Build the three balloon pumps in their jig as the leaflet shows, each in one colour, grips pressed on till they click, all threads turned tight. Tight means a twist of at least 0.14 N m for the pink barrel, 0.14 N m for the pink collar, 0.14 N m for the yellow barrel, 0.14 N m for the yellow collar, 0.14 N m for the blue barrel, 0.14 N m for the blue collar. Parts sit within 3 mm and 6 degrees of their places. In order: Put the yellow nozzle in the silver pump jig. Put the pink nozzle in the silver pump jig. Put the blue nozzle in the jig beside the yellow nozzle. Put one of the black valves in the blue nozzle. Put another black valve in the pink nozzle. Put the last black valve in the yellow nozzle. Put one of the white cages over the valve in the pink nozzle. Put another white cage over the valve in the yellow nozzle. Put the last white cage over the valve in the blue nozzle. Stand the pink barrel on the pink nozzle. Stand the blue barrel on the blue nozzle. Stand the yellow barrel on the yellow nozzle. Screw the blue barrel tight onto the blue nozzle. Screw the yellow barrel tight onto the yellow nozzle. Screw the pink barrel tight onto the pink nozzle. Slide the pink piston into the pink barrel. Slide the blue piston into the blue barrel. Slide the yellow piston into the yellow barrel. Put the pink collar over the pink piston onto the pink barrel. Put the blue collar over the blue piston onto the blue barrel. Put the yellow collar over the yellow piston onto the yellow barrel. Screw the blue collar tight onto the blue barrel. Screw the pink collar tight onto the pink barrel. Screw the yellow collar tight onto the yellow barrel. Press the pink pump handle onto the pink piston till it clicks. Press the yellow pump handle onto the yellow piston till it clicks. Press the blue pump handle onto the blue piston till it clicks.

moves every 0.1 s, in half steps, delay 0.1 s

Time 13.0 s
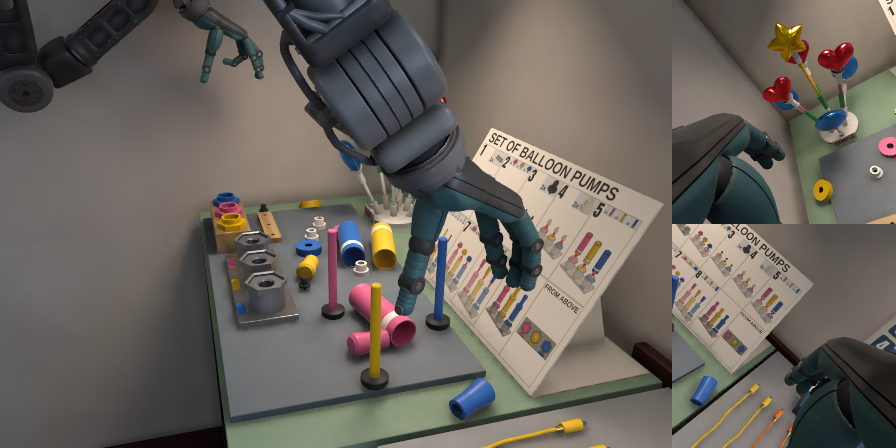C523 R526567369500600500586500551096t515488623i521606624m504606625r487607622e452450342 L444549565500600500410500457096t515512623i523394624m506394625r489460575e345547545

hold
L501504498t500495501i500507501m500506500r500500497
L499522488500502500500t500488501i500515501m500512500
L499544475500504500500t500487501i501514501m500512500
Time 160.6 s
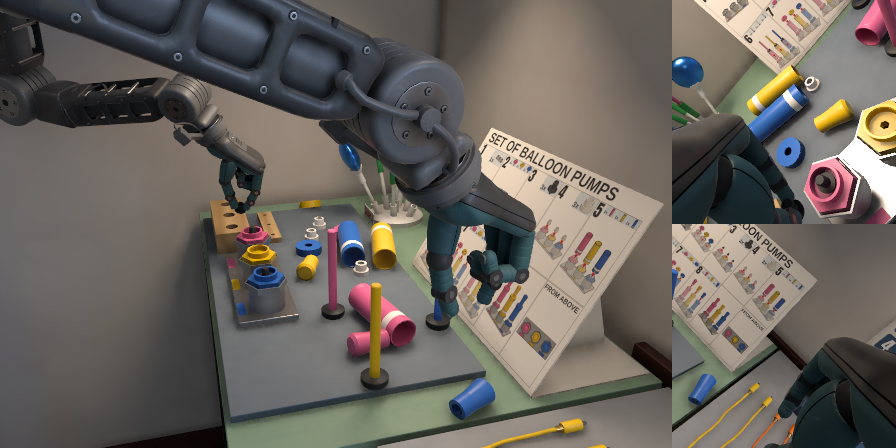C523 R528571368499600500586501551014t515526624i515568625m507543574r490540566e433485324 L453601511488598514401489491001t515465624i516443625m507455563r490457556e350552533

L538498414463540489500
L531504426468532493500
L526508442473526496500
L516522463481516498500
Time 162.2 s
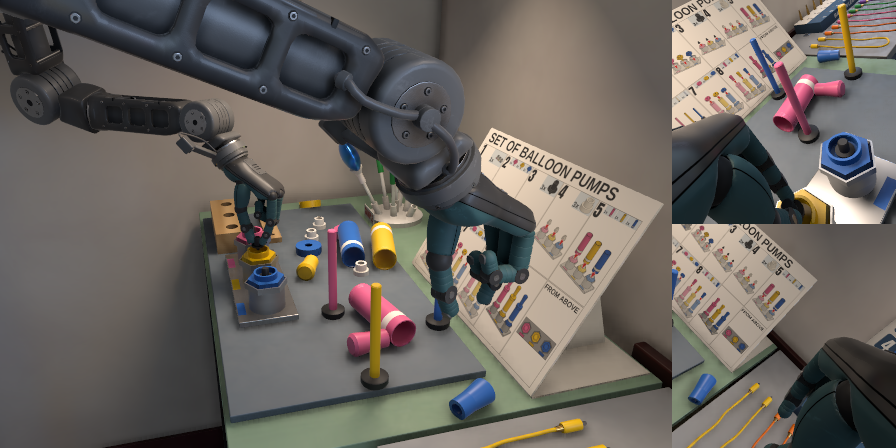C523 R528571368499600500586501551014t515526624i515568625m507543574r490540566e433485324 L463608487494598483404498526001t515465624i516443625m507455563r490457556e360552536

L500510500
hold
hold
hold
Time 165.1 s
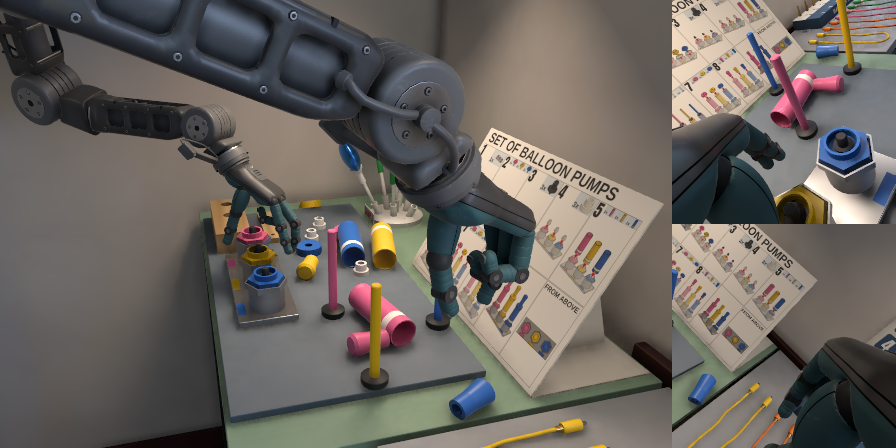C523 R528571368499600500586501551014t515526624i515568625m507543574r490540566e433485324 L463610487493598484404498526096t515512623i523395624m507394625r490460566e360552536

L517460544505492498500t500485501i500513500m500512500
L529480577507484499500t500488500i500510500m500512500
L538492605508480497500t500487500i500511500m500512500
L542496614511480496500t500487500i500512500m500512500
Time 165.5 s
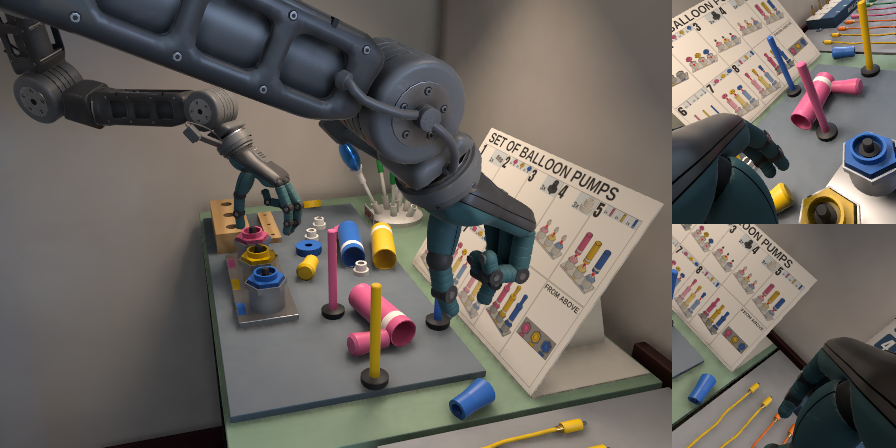C523 R528571368499600500586501551014t515526624i515568625m507543574r490540566e433485324 L466604495495599486402498521071t515495624i523409625m506408625r490460566e361551539

L543500617511478496500t500488500i500511500m500512500
L543500617510478498500t500492500i500511500m500512500
L544500615510478498500t500498500i500501500m500502500r500500499
L543502612512480499500t500499500i500504500m500504500r500501500
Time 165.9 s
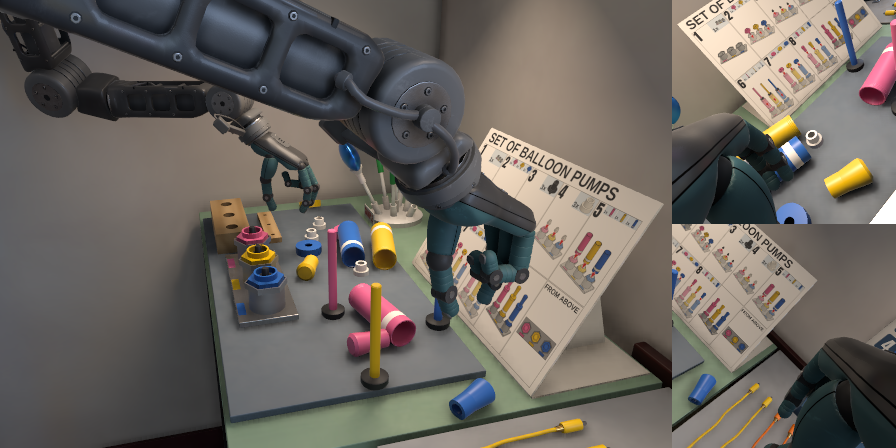C523 R528571368499600500586501551014t515526624i515568625m507543574r490540566e433485324 L475603519498600492400499506041t515480625i523424626m506424625r490460566e364549544

L539520599512482499500t500499499r500500499
L530540579510484498500t500494499i500506499m500505499r500500498
L517558546t500498500i500501500m500501500r500499500
L506564519503496499500t500495499i500503499m500502499r500500499
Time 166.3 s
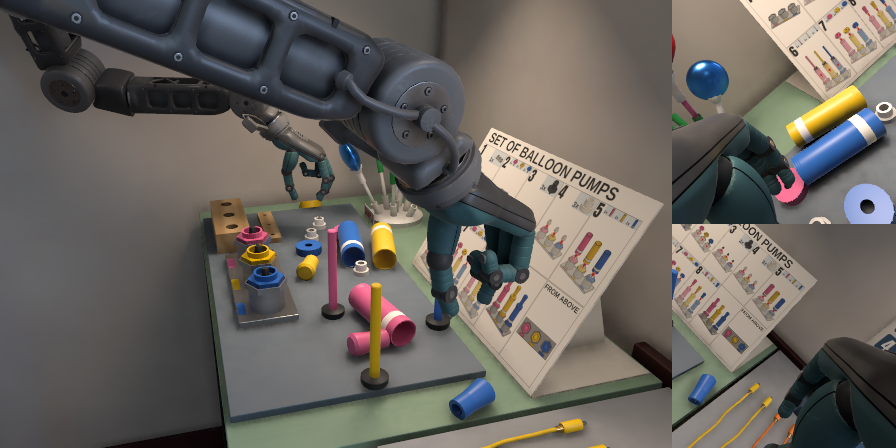C523 R528571368499600500586501551014t515526624i515568625m507543574r490540566e433485324 L483607540500600499400500493035t515478624i523428625m506428625r490460565e369548547

L500556504t500502500i500499500m500499500r500500501
L500544500
L500524500t500503501
Lr500500501
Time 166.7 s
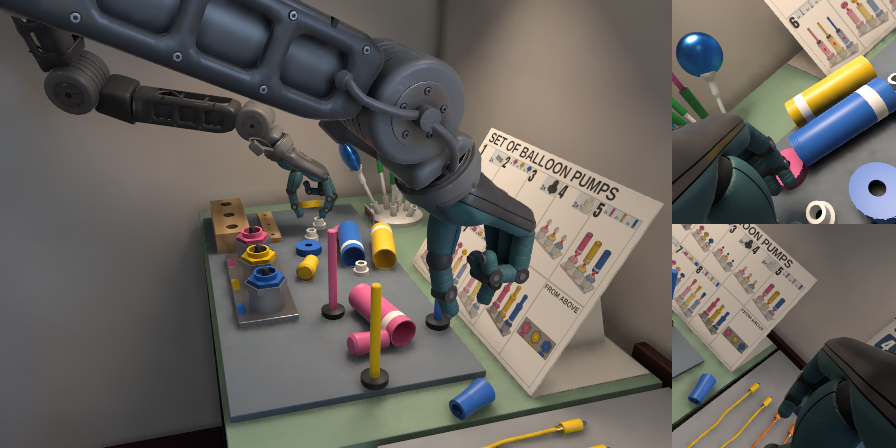C523 R528571368499600500586501551014t515526624i515568625m507543574r490540566e433485324 L483619543500600500400500491034t515477624i523428625m506428625r490460565e372549544

hold
hold
L499510488t500497500m500501500
L501522480498500499500t500493499i500502500m500503500r500500498
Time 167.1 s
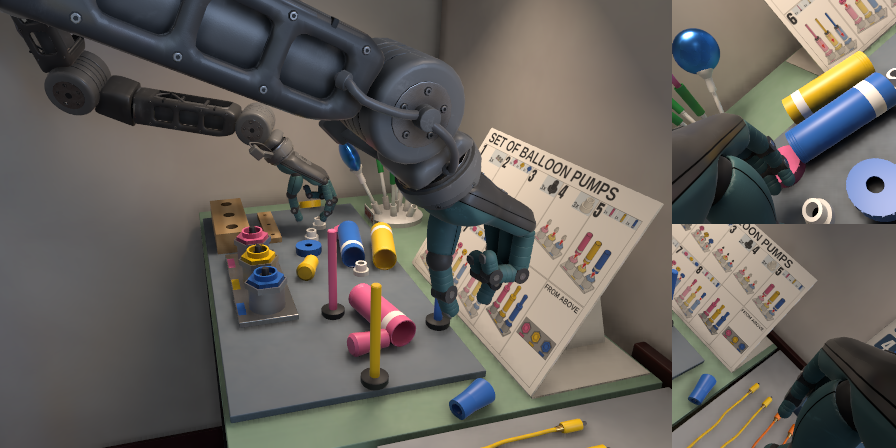C523 R528571368499600500586501551014t515526624i515568625m507543574r490540566e433485324 L483619543500600501400500491035t515478624i523428625m506428625r490460566e372549544

L498530481t500498500i501500500m500501500r500500499
L500528491t500495499i500503500m500502500r500500499
L500524500t500503500i500501500m500500501r500500501
L503518499
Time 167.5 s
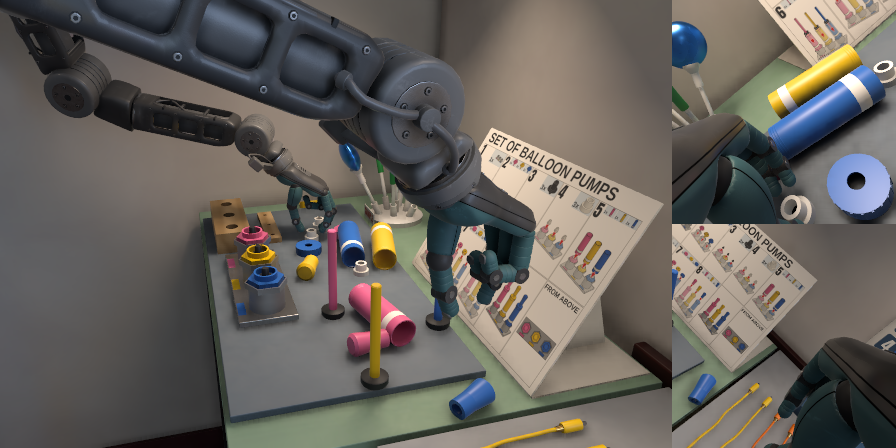C523 R528571368499600500586501551014t515526624i515568625m507543574r490540566e433485324 L483624540501600500400500491028t515473624i524430625m506430625r490460565e373549542

L501510498
hold
hold
hold
Lt500496500i500504500m500506499
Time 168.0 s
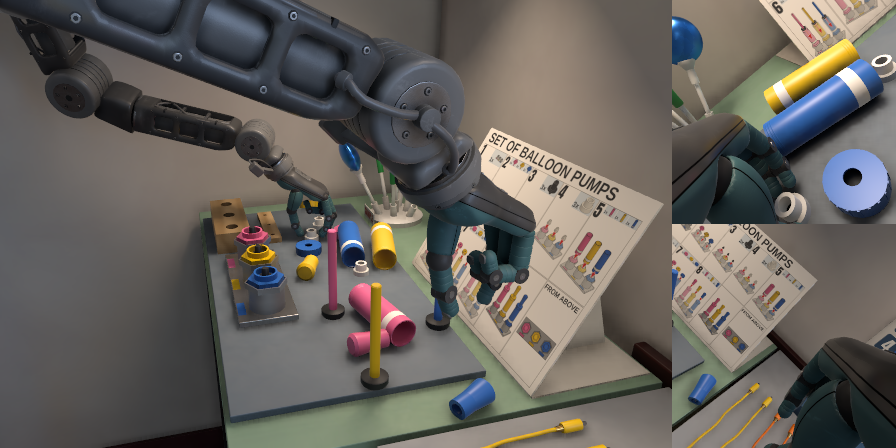C523 R528571368499600500586501551014t515526624i515568625m507543574r490540566e433485324 L483626540501600500400501491031t515476624i524430625m506430626r490460566e374550541

hold
Li500504500m500506499
Lt500497500i500504500m500505500
Li500504500m500504500
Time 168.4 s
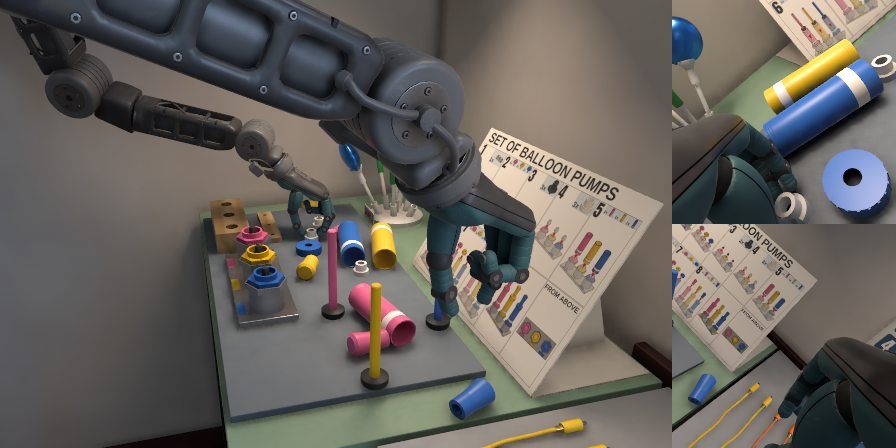C523 R528571368499600500586501551014t515526624i515568625m507543574r490540566e433485324 L483626540501600500400501491021t515472624i524435625m506437625r490460566e374550541

Lt500497500i500504500m500504500
Lt500499500i500504500m499500500
Lt500501500i500504500
Li500504500
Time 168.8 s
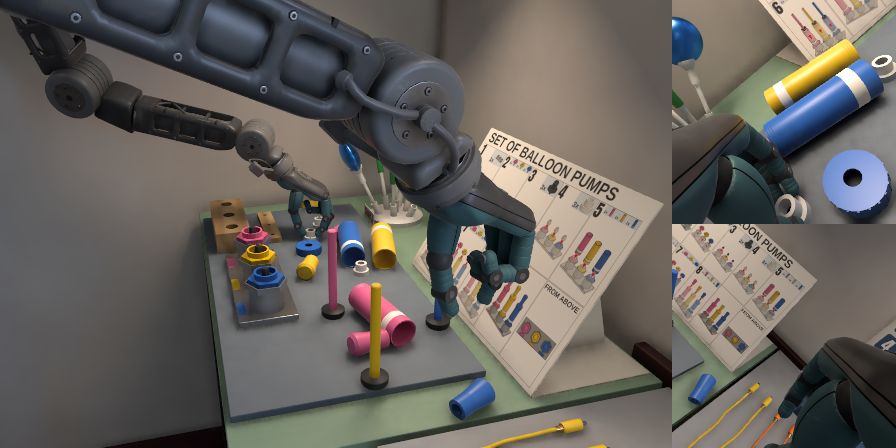C523 R528571368499600500586501551014t515526624i515568625m507543574r490540566e433485324 L483626540501600500400501491017t515471624i524440625m506438625r490460566e374550541

Li500505500m501500500
Lt500501500i500505500
Li500505500
Li500505500
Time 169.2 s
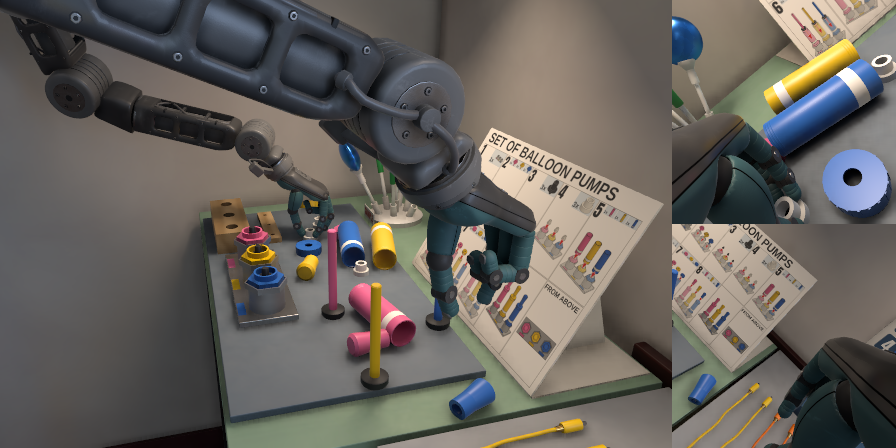C523 R528571368499600500586501551014t515526624i515568625m507543574r490540566e433485324 L483626540501600500400501491016t515473624i524446626m507438625r490460566e374550541

Lt500494499i499502499m500503499
Lt501490498i499503498m499505498r500500497
hold
Lt500496500r500500497
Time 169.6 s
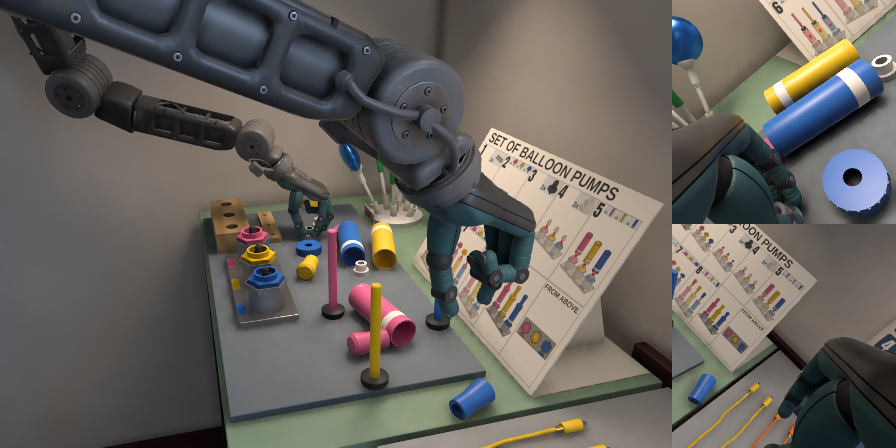C523 R528571368499600500586501551014t515526624i515568625m507543574r490540566e433485324 L483626540501600500400501491004t516465623i523450624m506442624r490459564e374550541

Lt500498500m500501500r500500497
Lt500497499i500501500m500502500
Lt499499502i501500502m501502502r500500504
Lt499500502
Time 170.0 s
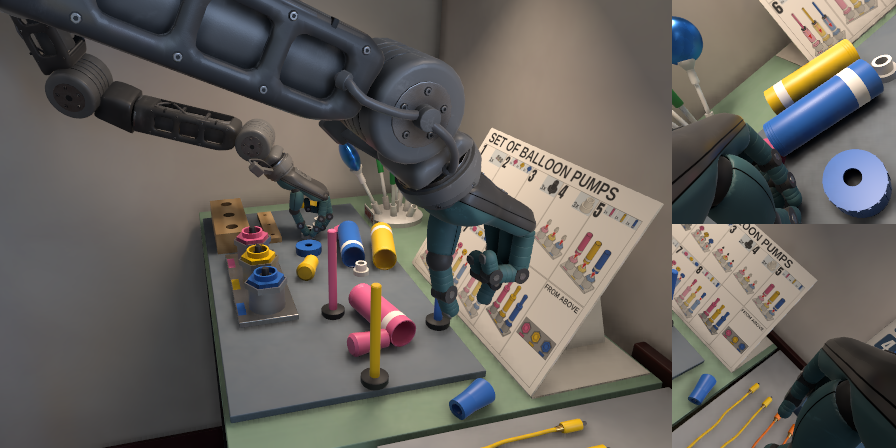C523 R528571368499600500586501551014t515526624i515568625m507543574r490540566e433485324 L483626540501600500400501491001t516463622i523450624m506444624r490460561e374550541

Lt499499501m500503501r500500504
Lt500495500m500505500
L500500500t500506500i500488500m500492500
Lt500517500i500481500m500482499
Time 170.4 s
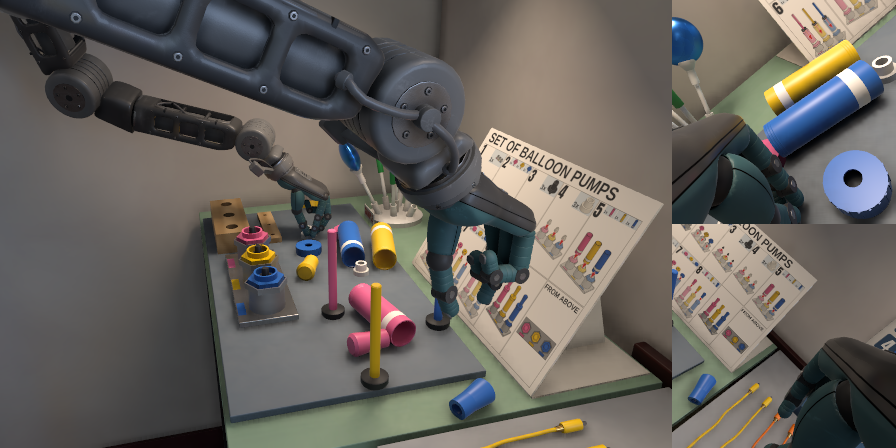C523 R528571368499600500586501551014t515526624i515568625m507543574r490540566e433485324 L483626540501600500400501491000t515461624i524448626m507445626r490460566e374550541

Lt500521499
Lt500516499m500491500
Lt500503500i500496500m500499500
Lt500497500
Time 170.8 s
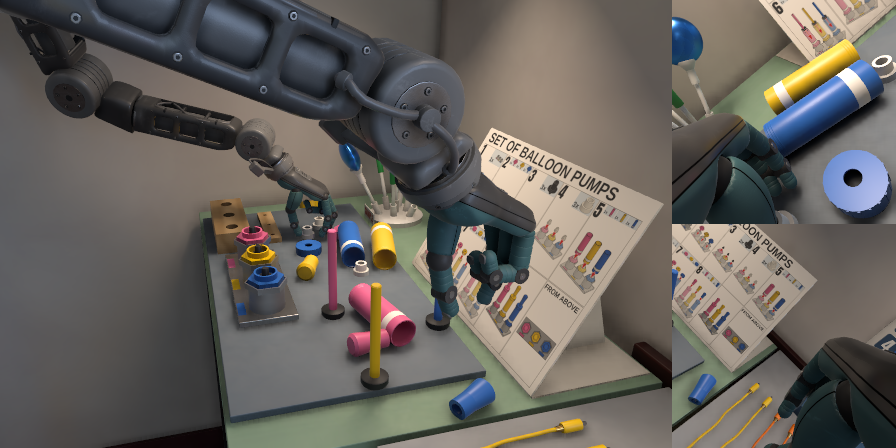C523 R528571368499600500586501551014t515526624i515568625m507543574r490540566e433485324 L483626540501600500400501491036t515481624i524431626m507429625r490460566e374550541

Lt500495501
hold
hold
hold
L500478500t500502500i500498500m500498500
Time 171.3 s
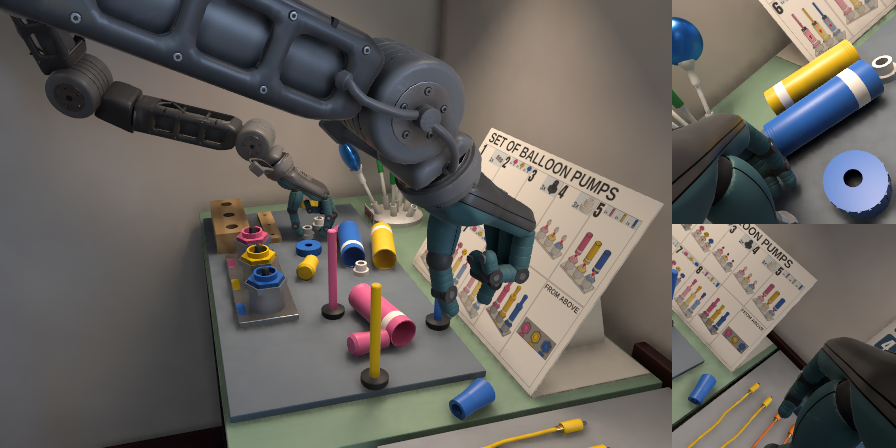C523 R528571368499600500586501551014t515526624i515568625m507543574r490540566e433485324 L483626540501600500400501491032t515476625i524430626m506430625r490460566e374550541

L500456500
L499446511
L498456519
L498484519
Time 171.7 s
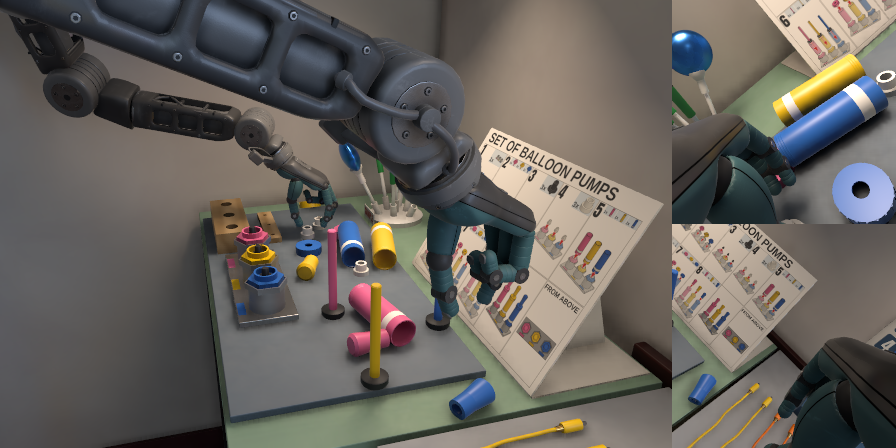C523 R528571368499600500586501551014t515526624i515568625m507543574r490540566e433485324 L483619540501600500400501491035t515478625i524428626m507428625r490460566e372549543

L497512510
L498518504
hold
hold
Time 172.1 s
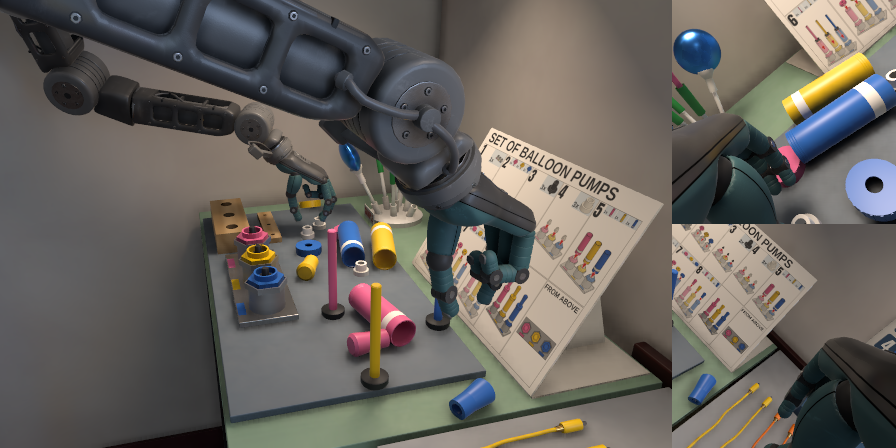C523 R528571368499600500586501551014t515526624i515568625m507543574r490540566e433485324 L483619542500600500400500491036t515478625i524428626m507428625r490460566e371549545

L494512504t500498500i500502500
L488524505503500499500t500493499i499504499m500502500r500500499
L488532507t500498500i500502500m499500500r500500501
L494530504m500502500r500500501
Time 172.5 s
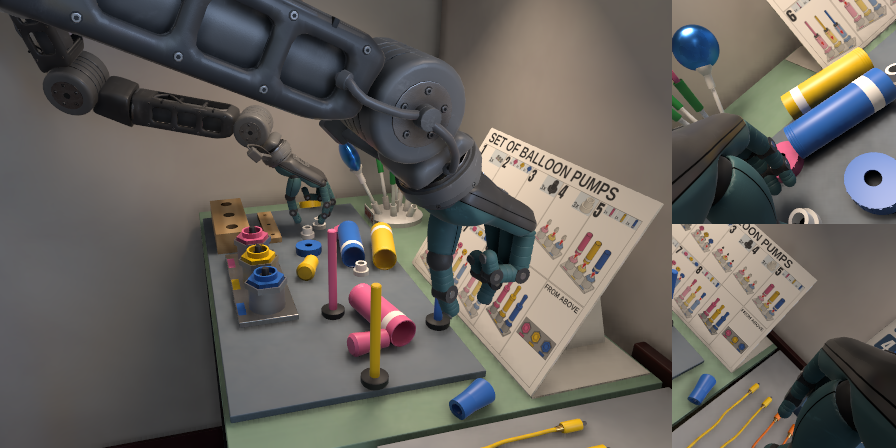C523 R528571368499600500586501551014t515526624i515568625m507543574r490540566e433485324 L482621543501600500400501491032t515476624i524430626m507428625r490460566e371549544

L502524501
L503518499
L500510500
hold
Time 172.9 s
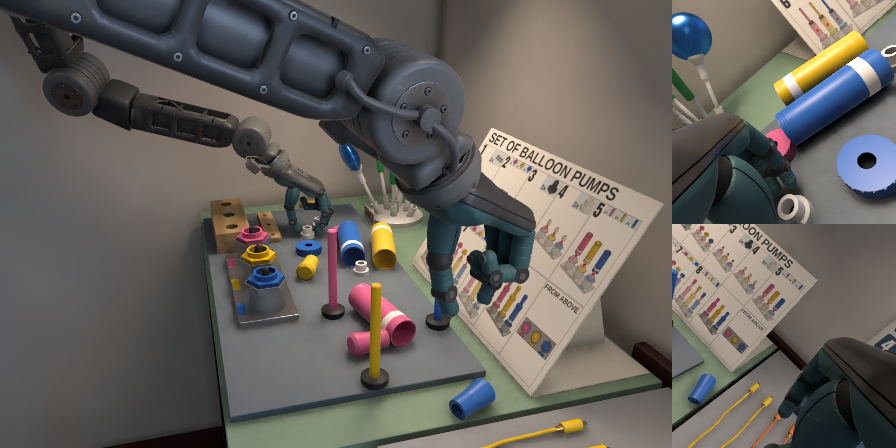C523 R528571368499600500586501551014t515526624i515568625m507543574r490540566e433485324 L481626544501600501400501491031t515476625i524430626m506430625r490460567e372549543

hold
hold
Lt500495500i500506500m500505500
hold
Lt500494500i500507500m500505500
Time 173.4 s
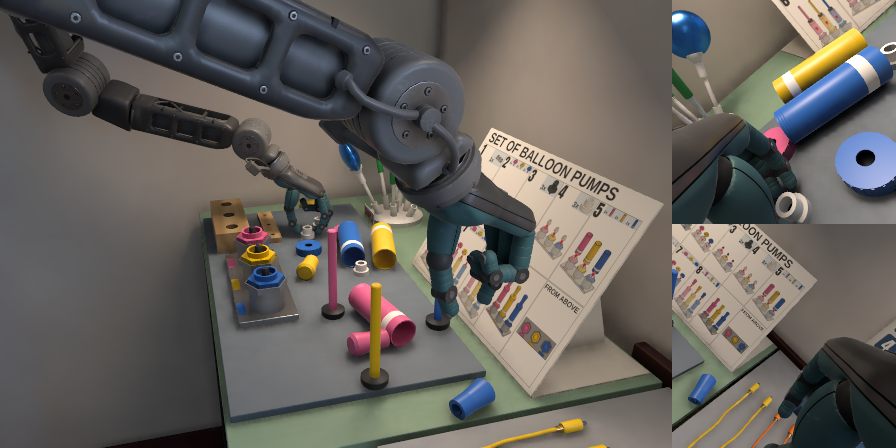C523 R528571368499600500586501551014t515526624i515568625m507543574r490540566e433485324 L481627544501600501400501491026t515473625i524433626m506433625r490460567e372549543

Lt500495500i500507500m500505500
Lt500495499i500507499m500505500
Lt500500499i500501499m500505500
Lt500496499i499503499m500501499r500500499
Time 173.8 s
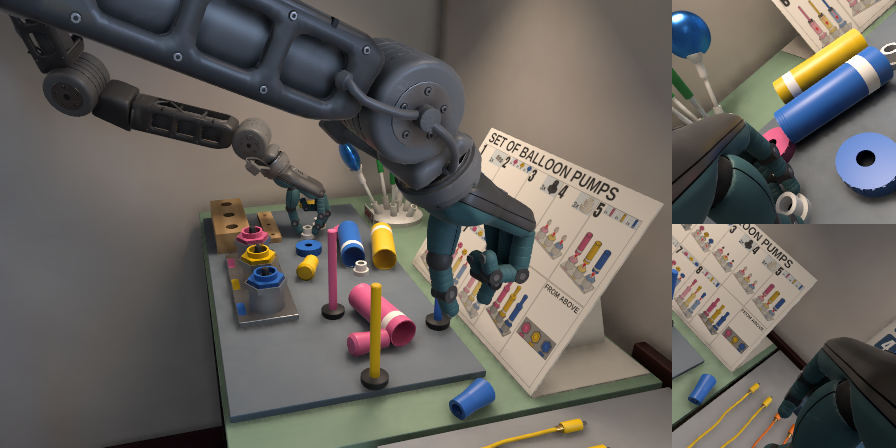C523 R528571368499600500586501551014t515526624i515568625m507543574r490540566e433485324 L481626544501600501400501491016t515470625i524440626m506438626r490460567e372549543

Lt501489497i499505498m500503498r500500498
Lt501485496i498508498m499505497r500500497
Lt501489497i499507498m499505498r500500497
Lr500500497
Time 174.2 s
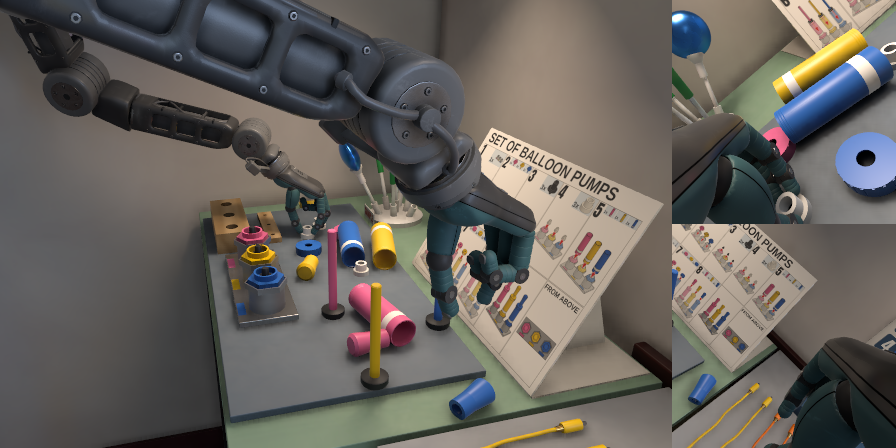C523 R528571368499600500586501551014t515526624i515568625m507543574r490540566e433485324 L481626544501600501400501491015t515469624i524440625m506438625r490460565e372549543

Lm500505498r500500497
Lt502489497r500500497
Lr500500497
Lt502488497i498507498r500499497
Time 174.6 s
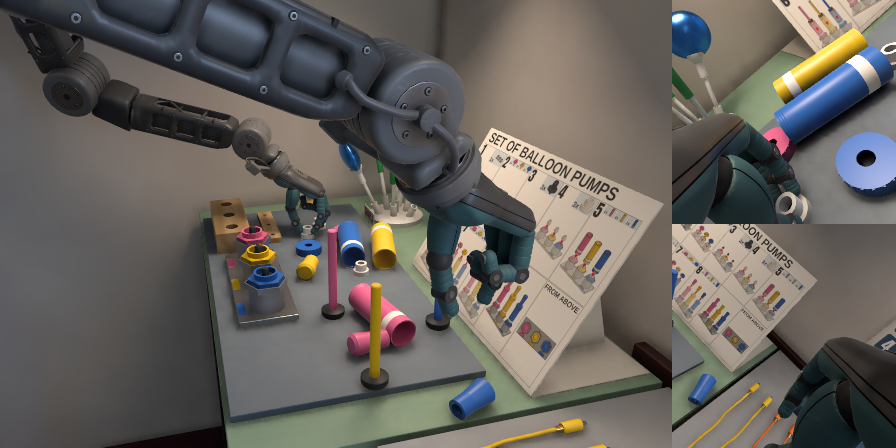C523 R528571368499600500586501551014t515526624i515568625m507543574r490540566e433485324 L481626544501600501400501491014t514469624i524441625m506438625r490460560e372549543

Lr500499497
L501492498
L501476498t502486496i498508497m500506497r500499498
L495456491
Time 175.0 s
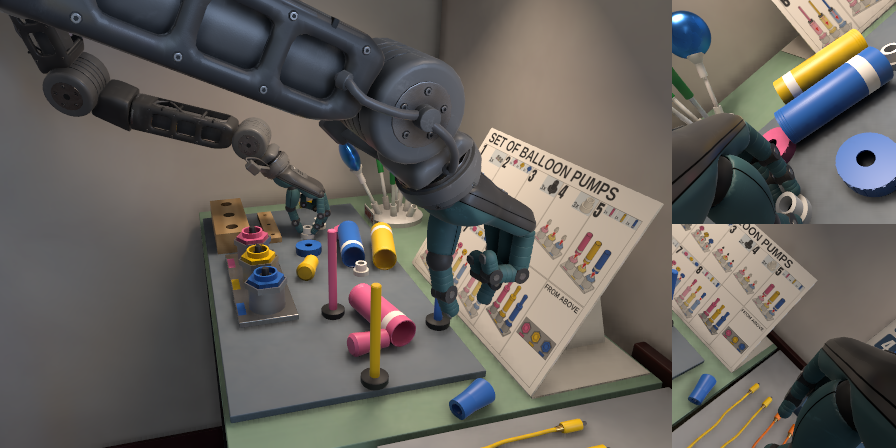C523 R528571368499600500586501551014t515526624i515568625m507543574r490540566e433485324 L481626544501600501400501491014t514468624i524441626m506438625r490459557e371549543

L485444477500502500500i498509497r500499499
L466442455500506500500
L449446431500510500500
L439452415500514500500
